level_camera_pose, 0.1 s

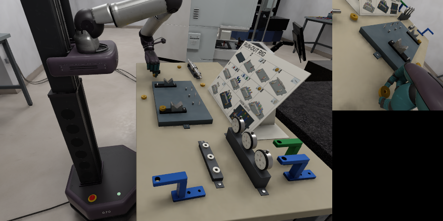R -51 442 1070, 0 100 0, 39 0 -92, 11, tips 15 27 124, 15 64 125, 6 44 65, -10 41 58, -21 39 54. Base. Camera 1331, 2 55 84, 100 -4 0
R487611518500600500539500408011t500500500i500500500m500500500r500500500l500500500 B500500500

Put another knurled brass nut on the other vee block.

R488599512500600500543500410000t502517495i503483495r499499500l501500500 B500499497
